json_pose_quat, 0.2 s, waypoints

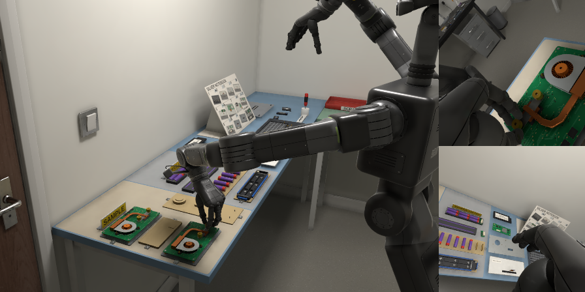R 371 7 551, 0 0 -100, 100 0 0, 96, tips 15 -12 123, 21 106 124, 4 106 125, -13 107 122, -28 104 102. L 396 412 38, 0 -1 -100, 100 -3 1, 10, tips 14 -34 124, 24 -59 126, 6 -59 125, -10 -43 56, -22 -42 51. Base. Camera -378 1147 725, 65 -66 -37, -70 -71 3
{"right": {"position": [0.371, 0.007, 0.551], "rotation": [0.001, -0.706, -0.708, 0.001], "gripper": 0.096, "thumb": [0.015, -0.012, 0.123], "index": [0.021, 0.106, 0.124], "middle": [0.004, 0.106, 0.125], "ring": [-0.013, 0.107, 0.122], "little": [-0.028, 0.104, 0.102]}, "left": {"position": [0.396, 0.412, 0.038], "rotation": [0.005, 0.719, 0.695, -0.002], "gripper": 0.010, "thumb": [0.014, -0.034, 0.124], "index": [0.024, -0.059, 0.126], "middle": [0.006, -0.059, 0.125], "ring": [-0.010, -0.043, 0.056], "little": [-0.022, -0.042, 0.051]}, "base": [0.000, 0.000, 0.000]}

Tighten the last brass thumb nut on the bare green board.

{"right": {"rotation": [0.000, -0.706, -0.708, 0.001]}, "left": {"position": [0.396, 0.413, 0.037], "rotation": [0.005, 0.533, 0.846, -0.001], "gripper": 0.015, "thumb": [0.014, -0.031, 0.124], "index": [0.024, -0.062, 0.126], "middle": [0.006, -0.062, 0.125], "little": [-0.021, -0.042, 0.051]}}
